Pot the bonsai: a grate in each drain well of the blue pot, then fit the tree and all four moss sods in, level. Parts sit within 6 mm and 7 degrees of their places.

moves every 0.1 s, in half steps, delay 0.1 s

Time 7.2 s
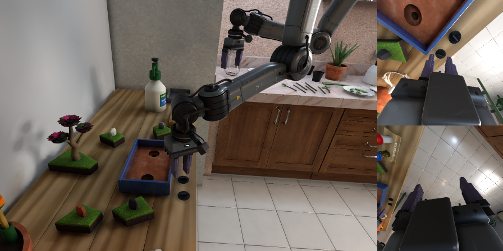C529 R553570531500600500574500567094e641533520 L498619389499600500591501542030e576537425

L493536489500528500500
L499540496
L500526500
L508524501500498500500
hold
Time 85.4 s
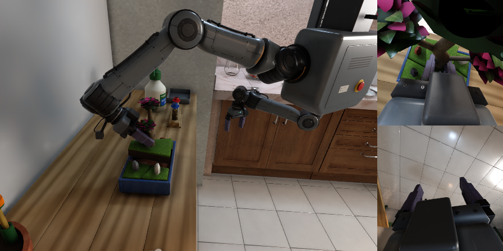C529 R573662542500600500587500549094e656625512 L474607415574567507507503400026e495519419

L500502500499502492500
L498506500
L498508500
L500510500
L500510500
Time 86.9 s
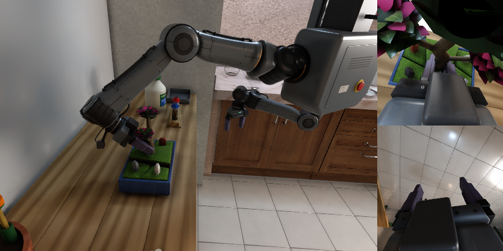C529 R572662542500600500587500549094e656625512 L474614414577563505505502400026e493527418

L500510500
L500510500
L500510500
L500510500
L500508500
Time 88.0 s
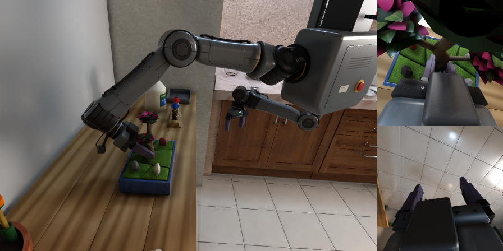C529 R572662542500600500587500549094e656625512 L474619414578563505505501400026e492531419

hold
hold
L500500500500500500517
hold
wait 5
L492498499
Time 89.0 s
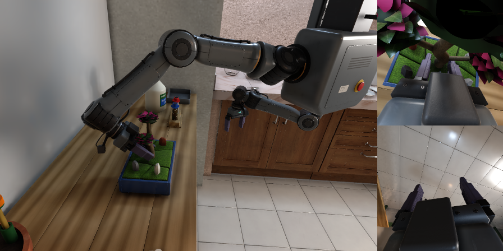C529 R572662542500600500587500549094e656625512 L474619414578563505505501400043e492531419

L478494497500500502500
L458486497501500506500
L436476498500500512500
L418464496500500518500
L408450495499500524500e499492506
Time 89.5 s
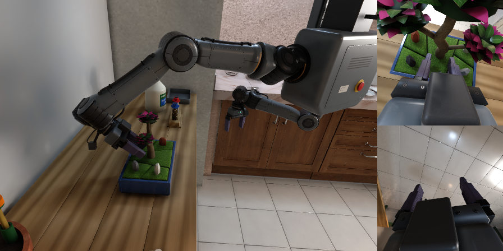C529 R572662542500600500587500549094e656625512 L465616414574567505505502400043e493533416

L412444495499500526500e499486510
L422446496497500526500e499490508
L452466496498500518500e499492506
L484488498e500494504
hold
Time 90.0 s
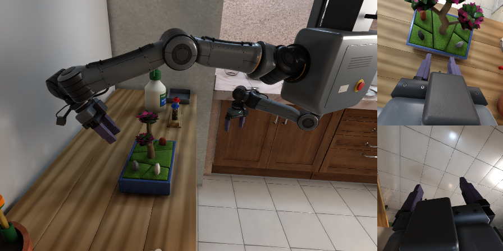C529 R572662542500600500587500549094e656625512 L444603412559581504505502400043e493531417

hold
hold
hold
hold
hold
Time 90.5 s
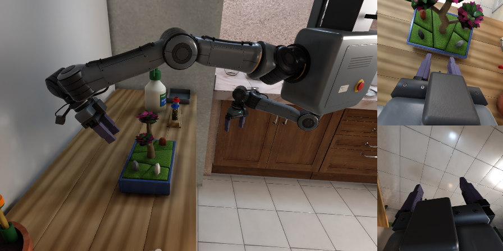C529 R572662542500600500587500549094e656625512 L444603412558581504505502400043e493531417

hold
hold
hold
hold
hold
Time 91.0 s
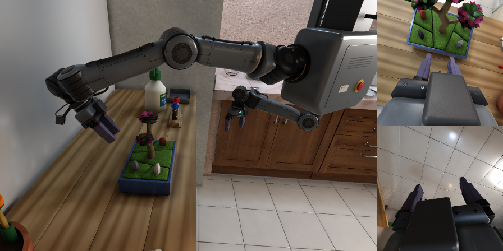C529 R572662542500600500587500549094e656625512 L444603412558581504505502400043e493531417

hold
hold
hold
hold
hold
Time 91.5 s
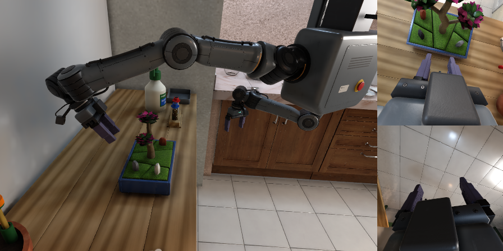C529 R572662542500600500587500549094e656625512 L444603412558581504505502400043e493531417

done
